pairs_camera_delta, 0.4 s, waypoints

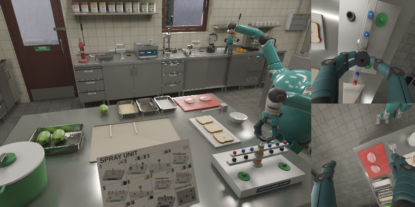R 657 -457 1788, 0 90 44, -4 44 -90, 126, tips 0 -75 146, 12 74 147, -12 74 147. L 544 173 981, 0 90 44, 42 40 -82, 28, tips 0 22 145, 12 -23 146, -12 -23 146. Base. Camera 812, 0 -90 -44

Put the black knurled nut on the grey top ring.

R: position x=+0 y=+0 z=+0 | L: position x=+0 y=+11 z=+5 rotation rx=-0.7 ry=-0.1 rz=+0.1 grip=-15 thumb thumb_x=+0 thumb_y=-12 thumb_z=-4 index index_x=+0 index_y=+10 index_z=-3 middle middle_x=+0 middle_y=+12 middle_z=-4
